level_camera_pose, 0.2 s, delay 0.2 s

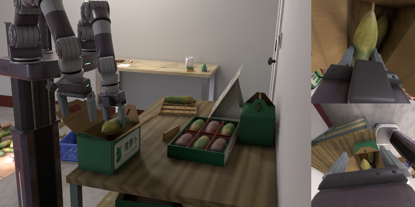R -243 352 1106, 7 98 16, -93 0 37, 94. L -147 446 1302, 12 99 -3, -92 13 37, 53. Base. Camera 599, 0 27 96, 100 -2 0
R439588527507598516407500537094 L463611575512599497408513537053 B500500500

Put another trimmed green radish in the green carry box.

R439588526506598516407500537094 L465627574530595489412532536047
